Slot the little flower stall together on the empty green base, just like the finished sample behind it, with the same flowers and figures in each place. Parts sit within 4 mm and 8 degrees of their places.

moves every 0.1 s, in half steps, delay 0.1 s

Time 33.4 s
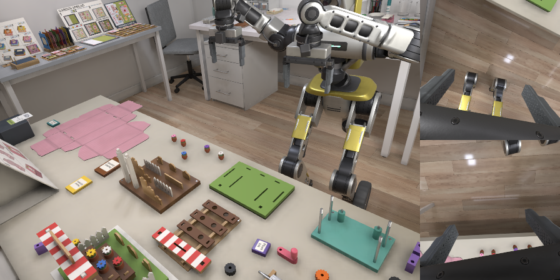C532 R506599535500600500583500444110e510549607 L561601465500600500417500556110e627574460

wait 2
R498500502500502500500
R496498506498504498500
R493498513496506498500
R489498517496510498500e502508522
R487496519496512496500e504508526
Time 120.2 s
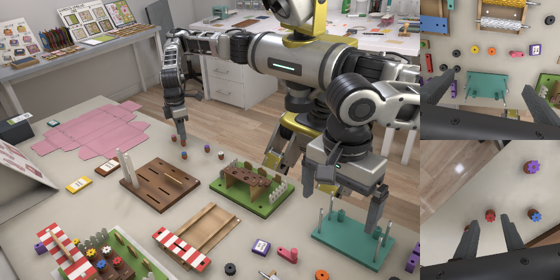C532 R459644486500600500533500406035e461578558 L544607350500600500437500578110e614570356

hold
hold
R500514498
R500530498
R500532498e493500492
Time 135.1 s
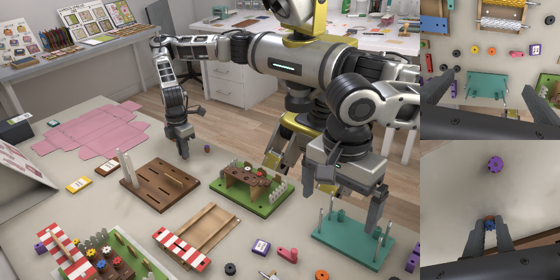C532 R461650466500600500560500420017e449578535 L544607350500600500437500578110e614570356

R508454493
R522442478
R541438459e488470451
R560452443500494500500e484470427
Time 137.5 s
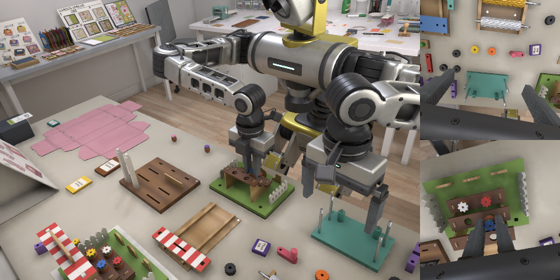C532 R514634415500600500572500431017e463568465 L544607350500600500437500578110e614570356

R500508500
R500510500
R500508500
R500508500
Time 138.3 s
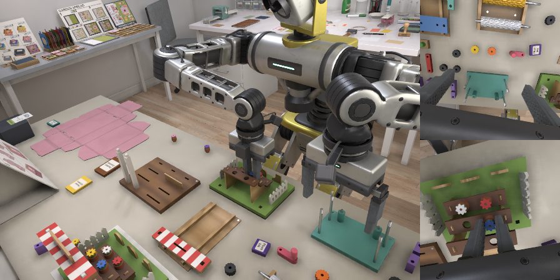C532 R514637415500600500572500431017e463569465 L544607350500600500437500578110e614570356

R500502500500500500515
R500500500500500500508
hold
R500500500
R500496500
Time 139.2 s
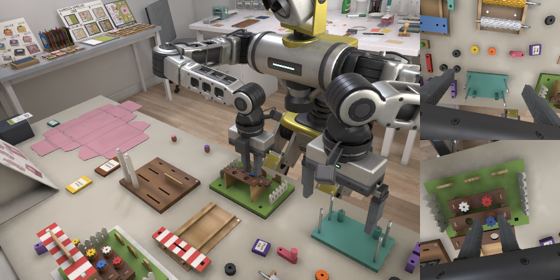C532 R513632416500600500572500431025e463567466 L544607350500600500437500578110e614570356

R447466566500498500500
R438496577500496500509
R432514584
R432520586502498500500
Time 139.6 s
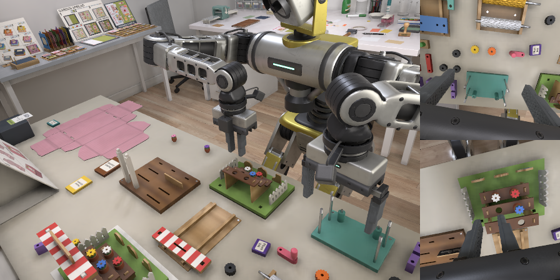C532 R503624429500600499573500432033e454563481 L544607350500600500437500578110e614570356

R432520586502496500500e471512611
R432518584e479510618
R434518583500498500500e489518621
R434518583502498500500e500518622
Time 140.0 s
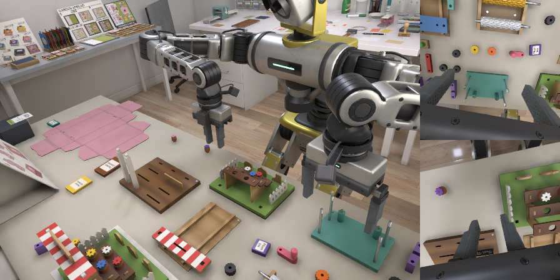C532 R488628447500600500575500433034e446566506 L544607350500600500437500578110e614570356

R432518584502496500500
R432518584
R434520585500498502500
R434520585502498502500
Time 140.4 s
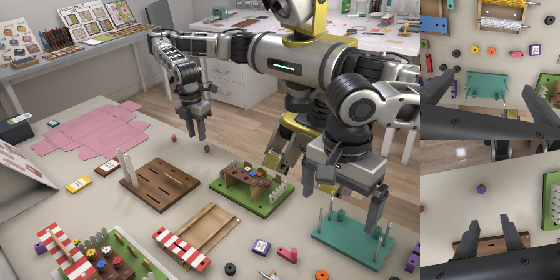C532 R473632466501600500576499435034e449571534 L544607350500600500437500578110e614570356

R434518583502498500500
R432518584500496500500
R434518581
R442520575
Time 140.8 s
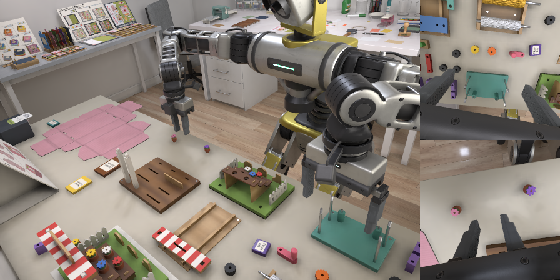C532 R459637484501600499577499437034e460577556 L544607350500600500437500578110e614570356

R460528549502498502500
R478534526
R491524509
hold
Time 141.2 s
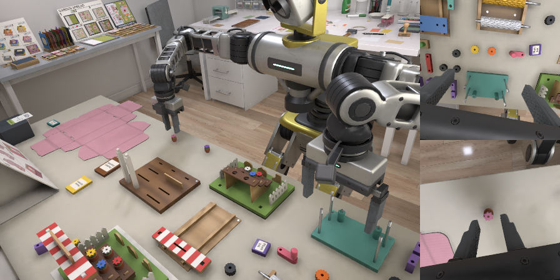C532 R450642496500600500578500438034e467579565 L544607350500600500437500578110e614570356

hold
hold
hold
R502514498
R502530498
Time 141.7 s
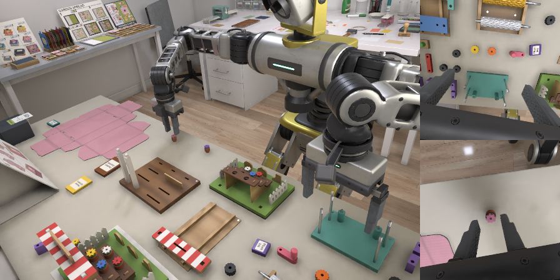C532 R449644496500600500578500438034e467579565 L544607350500600500437500578110e614570356

R500532500
R500524500
R500514500
hold
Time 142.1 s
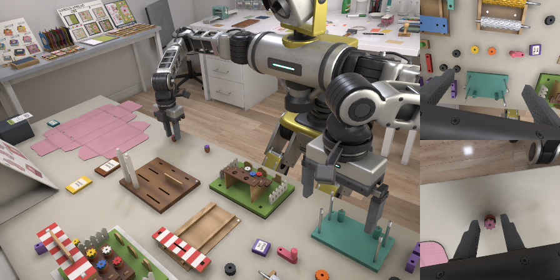C532 R450650496500600500578500438034e466580564 L544607350500600500437500578110e614570356

hold
R500500500500500500466
hold
hold
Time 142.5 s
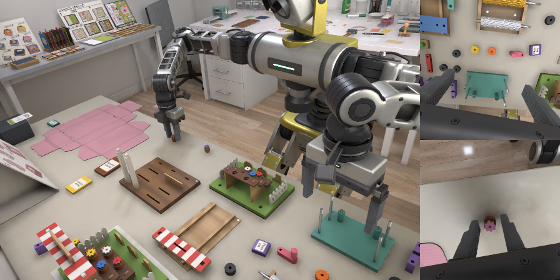C532 R450650496500600500578500438021e466580564 L544607350500600500437500578110e614570356

hold
R500494500
R500474500
R502448496
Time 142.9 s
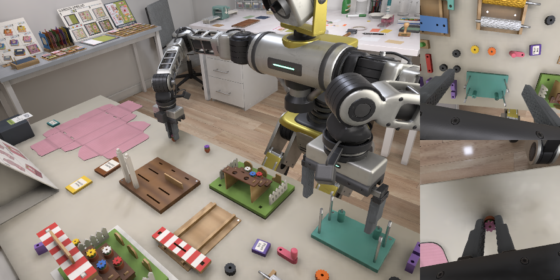C532 R450649496500600500578500438017e466580564 L544607350500600500437500578110e614570356

R513426483
R525418464
R542436441500502500500e462478455
R554462422500504498500e446472430
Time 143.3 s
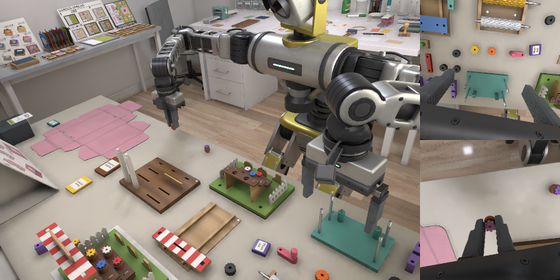C532 R453633490499600500578500438017e465578563 L544607350500600500437500578110e614570356

R561482411e441468412
R563490409500502500500e444472398
R563490409500504500500
R565492409
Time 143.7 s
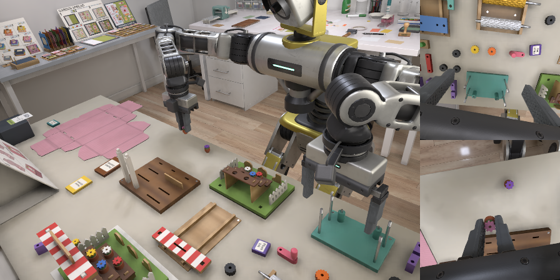C532 R467629471499600501577501436017e453572544 L544607350500600500437500578110e614570356

R565494409498504498500
R563494409
R563494409
R563492407500502500500e504480377
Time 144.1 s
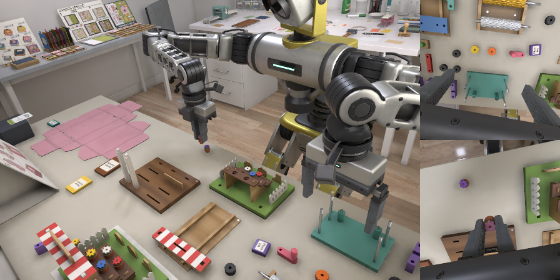C532 R481628451500600501575501434017e446568517 L544607350500600500437500578110e614570356

R563492409500504500500e517480380
R563492409498504500500e527490386
R563494409498504498500e534494395
R561492409
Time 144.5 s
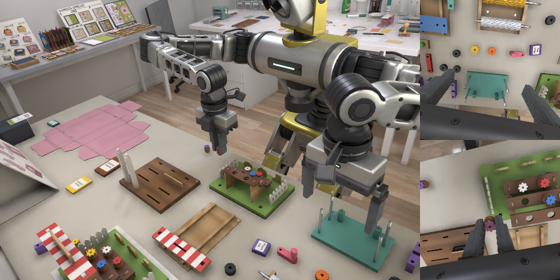C532 R495626431500600501573501432017e450564491 L545607350500600500437500578110e614570356

R559492411498502500500
R556496417498504500500
R540510441
R521524466
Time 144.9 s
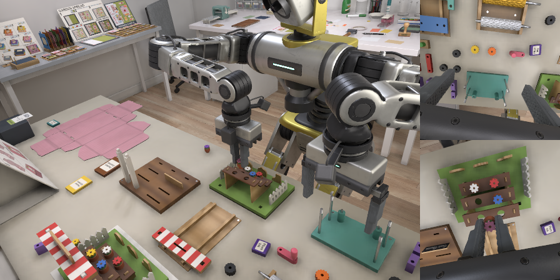C532 R507625413500600501572500430017e460564470 L545607350500600500437500578110e614570356

R507524487
R500516496
hold
hold
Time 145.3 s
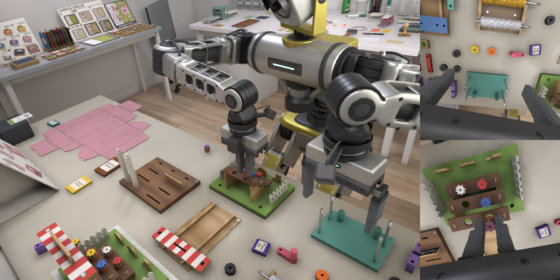C532 R509629410500600500572500430017e463566465 L544607350500600500437500578110e614570356

hold
R500504500
R500508500
R500510500
R500510500
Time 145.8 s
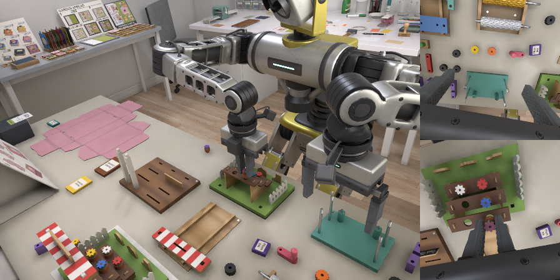C532 R509630410500600500572500430017e463567465 L544607350500600500437500578110e614570356

R500510500
R500508500
hold
R500502500
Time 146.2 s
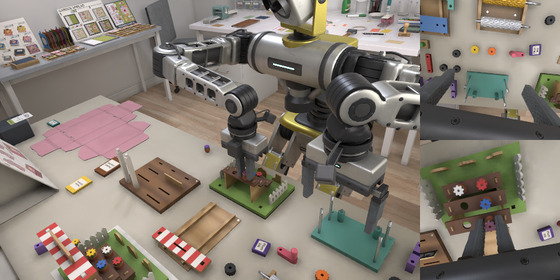C532 R509632410500600500572500430017e463568465 L544607350500600500437500578110e614570356

hold
hold
R500500500500500500515
R500500500500500500508
hold
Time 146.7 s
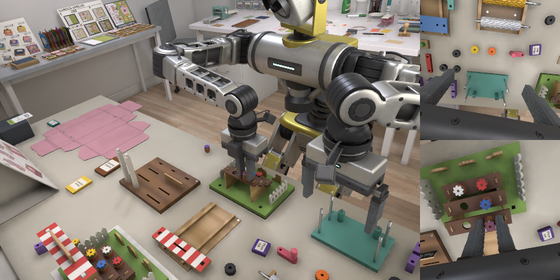C532 R509632410500600500572500430031e463568465 L544607350500600500437500578110e614570356

hold
R500496500
R500478502
R496458506
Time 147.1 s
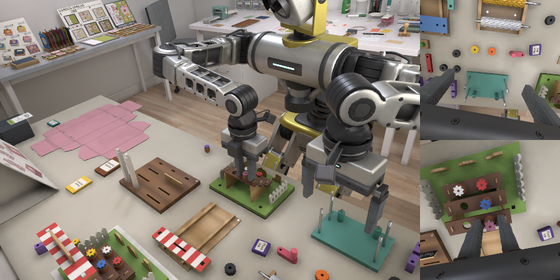C532 R509632410500600500572500430025e463568465 L544607350500600500437500578110e614570356

R488452525502508498500
R480460548504518496509
R473484566507532491500
R468510579509544489500e456504574
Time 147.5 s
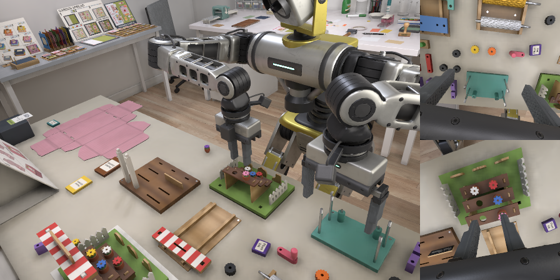C532 R506623417502600501565499424034e460563471 L544607350500600500437500578110e614570356

R465524585509548487500e455508588
R463526589507546487500
R463526589505544486500
R463526587505544486500
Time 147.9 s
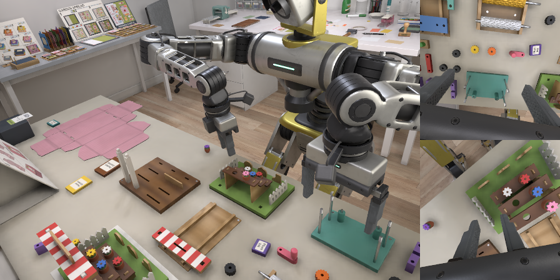C532 R498627436513599504534499406034e450565489 L544607350500600500437500578110e614570356

R463526587505544486500
R465526587503544486500
R463526587501544486500
R463526585501544486500
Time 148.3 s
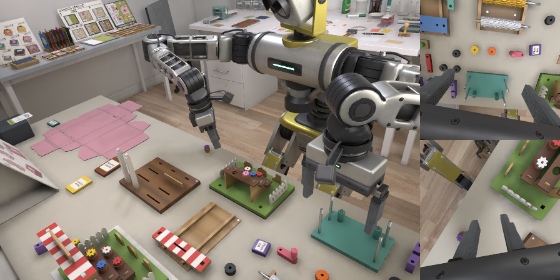C532 R490633455525597499501499400034e446572517 L544607350500600500437500578110e614570356

R466524577501542486500
R471524564499538488500
R479532544500522494500
R490536523
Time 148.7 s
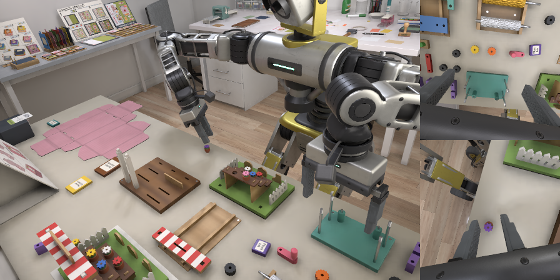C532 R483639471533594490471499404034e453578545 L544607350500600500437500578110e614570356

R494522506
R498508502e498496498
Re498494498
hold
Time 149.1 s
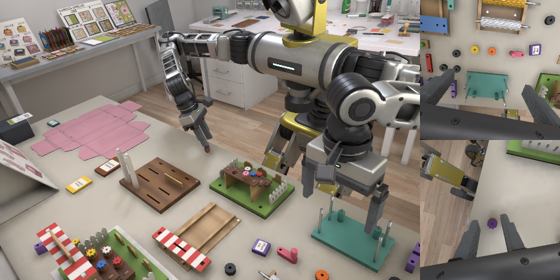C532 R482643473533594490471500404034e455579549 L544607350500600500437500578110e614570356

hold
R502514498
R502528498
R500532500
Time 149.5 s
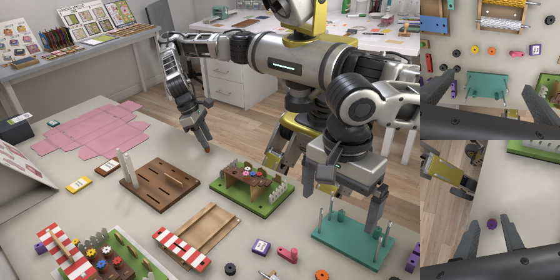C532 R482645472533594490471500404034e455579548 L545607350500600500437500578110e614570356

R500524500
R500514500
R500504500500500500466
hold
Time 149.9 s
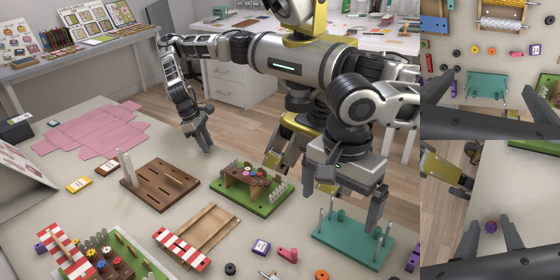C532 R482649472533594490471500404034e454581547 L544607350500600500437500578110e614570356

R500500500
hold
R500496500
R500476500
R500452496
